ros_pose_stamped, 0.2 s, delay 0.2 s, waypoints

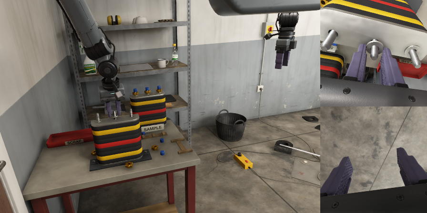R 360 -300 348, 0 0 -100, 65 -76 0, 76. L 202 505 230, 24 6 -97, -23 97 0, 26. Base. Camera -668 359 573, 93 -5 -36, -7 -100 -5
right_pose: {position: {x: 0.3598, y: -0.3001, z: 0.3482}, orientation: {x: -0.937, y: -0.349, z: -0.002, w: 0.000}}
right_gripper: {position: 0.0759}
left_pose: {position: {x: 0.2017, y: 0.5053, z: 0.2301}, orientation: {x: -0.113, y: 0.986, z: 0.016, w: 0.122}}
left_gripper: {position: 0.0264}
base: {forward: 0.0000, left: 0.0000, turn_left: 0.000}

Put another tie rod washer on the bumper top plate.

right_pose: {position: {x: 0.3597, y: -0.3004, z: 0.3488}, orientation: {x: -0.937, y: -0.349, z: -0.002, w: 0.000}}
left_pose: {position: {x: 0.2015, y: 0.5052, z: 0.2194}, orientation: {x: -0.113, y: 0.986, z: 0.015, w: 0.122}}
left_gripper: {position: 0.0015}
base: {forward: -0.0002, left: 0.0003, turn_left: 0.000}
